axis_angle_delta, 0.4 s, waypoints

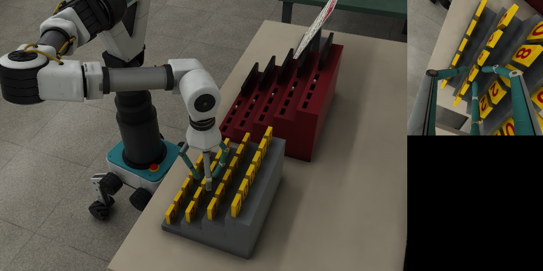R 555 -330 887, 0 1 -100, 99 15 0, 40, tips 0 -26 199, 23 13 199, -23 13 199. Base. Camera 985 -941 1772, -41 59 -70, 85 53 -5

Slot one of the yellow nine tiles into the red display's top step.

position: 0.0 0.0 -0.9; rotation: -0.81 0.13 0.58 0.8; gripper: 4.0; thumb: 0.0 0.0 0.0; index: 0.0 0.0 0.0; middle: -0.1 0.1 0.0
